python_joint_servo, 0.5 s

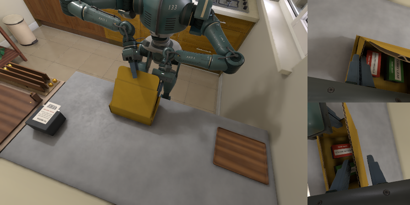R joints 99 35 -98 123 56 -59 3, 460 -7 239, 56 41 -72, 79 -1 61, 34. L joints 78 40 -96 129 26 -87 95, 468 114 157, 74 0 -67, 2 -100 2, 2. Torso joints 426. Base. Camera 929 189 762, -55 -11 -83, -30 95 8
right.servo_j([1.736, 0.608, -1.715, 2.154, 0.978, -1.030, 0.053])
right.gripper.move(0.034)
left.servo_j([1.367, 0.693, -1.681, 2.245, 0.460, -1.518, 1.664])
left.gripper.move(0.002)
torso.move(0.426)
base.move(0.000, 0.000, 0.000)

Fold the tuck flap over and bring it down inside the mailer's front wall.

right.servo_j([1.686, 0.525, -1.686, 2.093, 0.935, -0.970, 0.070])
left.servo_j([1.366, 0.692, -1.682, 2.244, 0.454, -1.519, 1.668])
left.gripper.move(0.000)
